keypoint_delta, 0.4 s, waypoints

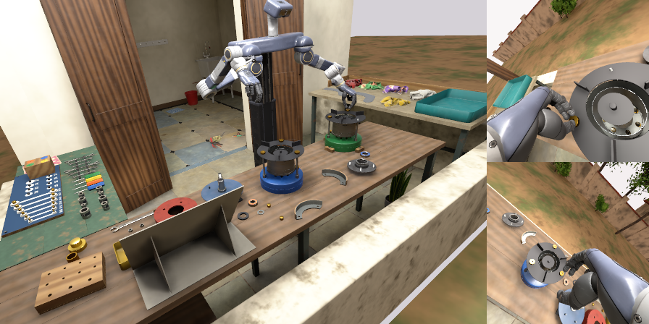R 19 357 1324, 0 100 0, 62 0 -78, 38, tips 15 20 125, 24 73 125, 6 73 126, -10 40 66, -21 39 60. L 611 555 1679, 0 100 0, -93 0 37, 5, tips 15 -37 124, 24 -57 125, 6 -57 125, -10 -40 66, -22 -39 60. Base. Camera 782, -4 47 88, 100 9 0

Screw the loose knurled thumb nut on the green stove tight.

R500500501496500503502500496t500500500i500500500m500500500l500500500 L500507501497500502506500500t500500500m500500500r500500500l500500500 B500500500
